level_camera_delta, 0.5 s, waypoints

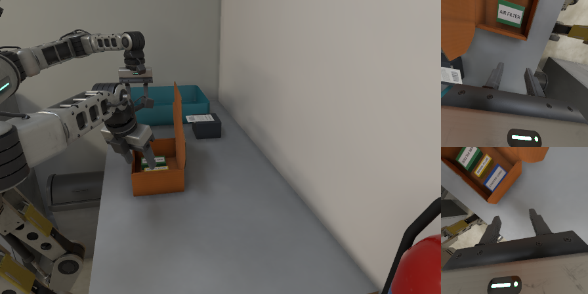R -195 391 718, 15 92 36, 92 0 -39, 60. L -286 352 1090, -1 100 0, -97 -1 -23, 45. Base. Camera 562, 1 43 90, 100 -3 0

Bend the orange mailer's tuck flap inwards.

R501500502500500500500 L499500502500500500500 B500500482
